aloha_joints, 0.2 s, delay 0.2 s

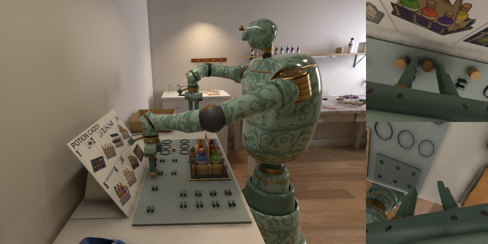R joints 106 53 -98 125 126 -104 70, 398 -211 183, -1 0 -100, 57 -82 -1, 42. L joints 81 17 -85 56 106 -96 68, 604 147 33, 0 0 -100, -1 -100 0, 40. Torso joints 306. Base. Camera 470 970 496, -1 -95 -30, -100 1 -3
[1.419, 0.296, -1.492, 0.974, 1.851, -1.680, 1.186, 0.36, 1.855, 0.932, -1.706, 2.188, 2.199, -1.816, 1.214, 0.38, 0.306, 0.000, 0.000, 0.000]

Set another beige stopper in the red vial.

[1.419, 0.294, -1.496, 0.977, 1.842, -1.677, 1.191, 0.00, 1.855, 0.932, -1.706, 2.188, 2.199, -1.816, 1.213, 0.38, 0.306, 0.000, 0.000, 0.000]
